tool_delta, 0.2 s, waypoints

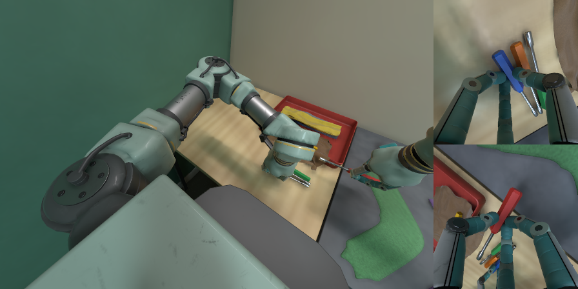R 425 391 201, 15 96 26, -55 30 -78, 7, tips 0 -20 146, 6 5 146, -6 5 146. L 208 467 262, 16 96 24, 53 -29 80, 7, tips 0 20 146, 6 -5 146, -6 -5 146. Base. Camera 486, 0 77 64, 100 0 0

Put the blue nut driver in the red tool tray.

R500500500500500500493t500513494i486490490m514490489 L501502491500500500493t500488495i486510490m514510490 B500500500
